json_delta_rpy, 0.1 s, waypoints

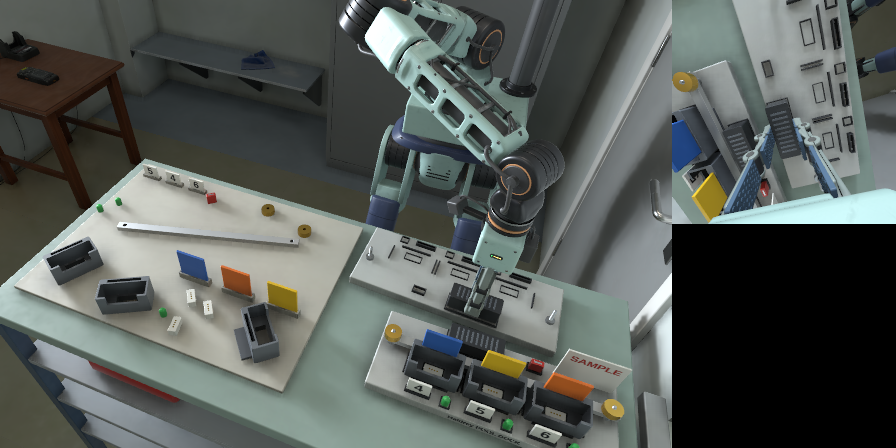R 525 132 942, -1 -1 -100, -100 9 1, 33. Base. Camera 1110 37 1616, -69 -20 -70, -32 95 5

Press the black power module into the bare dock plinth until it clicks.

{"arm": {"position": {"x": 1.2, "y": 0.1, "z": -3.6}, "rotation": {"roll": 0.1, "pitch": -0.1, "yaw": -0.4}, "grip": 0.00}}
